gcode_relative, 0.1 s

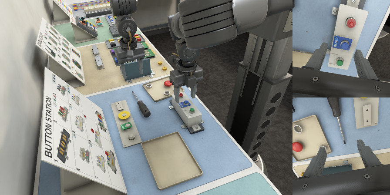R 495 -156 141, -1 0 -100, 100 -5 -1, 64. L 359 51 101, 0 0 -100, -100 10 0, 56. Base. Camera 717 588 617, -27 -73 -62, -91 40 -8

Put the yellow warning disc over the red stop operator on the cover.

T1 G91 G1 X17.8 Y17.9 Z-11.9
T2 G91 G1 X8.1 Y15.7 Z16.7
